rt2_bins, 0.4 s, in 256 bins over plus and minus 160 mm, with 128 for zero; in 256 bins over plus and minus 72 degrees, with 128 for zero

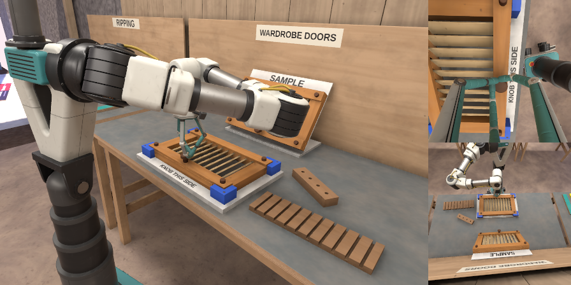R 357 -150 85, 0 -1 -100, -73 68 -1, 10, tips 0 -8 195, 8 -3 194, -8 -16 191. Base. Camera -345 -696 549, 77 48 -42, 53 -85 0

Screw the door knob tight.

0 128 129 128 128 128 128 252 128 116 133 143 136 136 112 134 135 128 128 128
